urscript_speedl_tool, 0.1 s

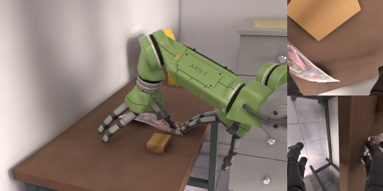R 157 428 745, -57 78 24, -72 -62 30, 126, tips 19 -74 146, 18 73 147, -18 74 147, -18 -74 147. L -31 387 751, -22 94 25, -86 -7 -51, 126, tips 18 101 127, 18 -103 128, -18 -103 128, -18 100 130. Base. Camera 1175, -1 35 94, 100 3 0

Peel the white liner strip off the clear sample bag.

speedl(in_tool([0.010, 0.036, -0.027, -0.03, -0.19, 0.12]), a=5) # right
rq_move(2) # right
set_thumb([0.000, 0.000, 0.000]) # right
set_index([0.000, 0.000, 0.000]) # right
set_middle([0.000, 0.000, 0.000]) # right
set_ring([0.000, 0.000, 0.000]) # right
speedl(in_tool([0.000, 0.000, 0.000, 0.00, 0.00, 0.00]), a=5) # left
rq_move(0) # left
set_thumb([0.000, 0.000, 0.000]) # left
set_index([0.000, 0.014, 0.013]) # left
set_middle([0.000, 0.000, 0.000]) # left
set_ring([0.000, 0.000, 0.000]) # left
set_base([0.000, 0.000, 0.00])
